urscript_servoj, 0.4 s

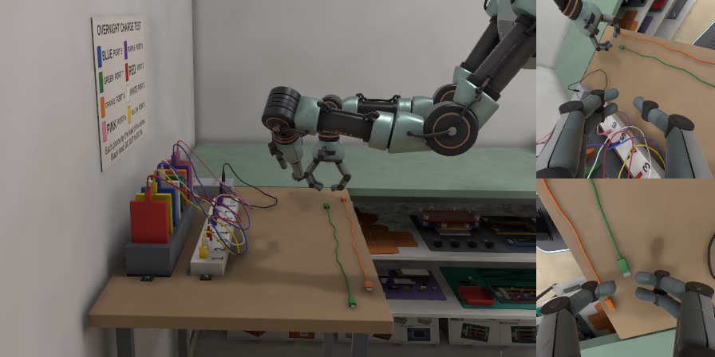R joints 21 -6 69 -5 -90 6, 532 -191 908, 0 0 -100, 100 -7 0, 22, tips 0 -20 129, 12 19 130, -12 19 130. L joints 28 6 71 51 -95 -49, 575 113 1047, 5 -72 -69, -58 54 -61, 20, tips 0 19 146, 12 -18 147, -12 -18 147. Torso joints 908. Base. Camera 324 1416 1398, 22 -94 -27, -97 -23 1
servoj([0.3681, -0.1015, 1.2085, -0.0945, -1.5727, 0.1083]) # right
rq_move(210) # right
set_thumb([0.000, -0.020, 0.129]) # right
set_index([0.012, 0.019, 0.130]) # right
set_middle([-0.012, 0.019, 0.130]) # right
servoj([0.4841, 0.0965, 1.2476, 0.8960, -1.6573, -0.8563]) # left
rq_move(215) # left
set_thumb([0.000, 0.019, 0.146]) # left
set_index([0.012, -0.018, 0.147]) # left
set_middle([-0.012, -0.018, 0.147]) # left
set_torso([0.908])
set_base([0.000, 0.000, 0.0000])

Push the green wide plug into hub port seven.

servoj([0.3896, -0.0919, 1.0700, -0.0861, -1.4595, 0.1484]) # right
set_thumb([0.000, 0.020, 0.146]) # left
set_index([0.012, -0.017, 0.146]) # left
set_middle([-0.012, -0.018, 0.146]) # left
set_base([0.000, 0.000, 0.0001])
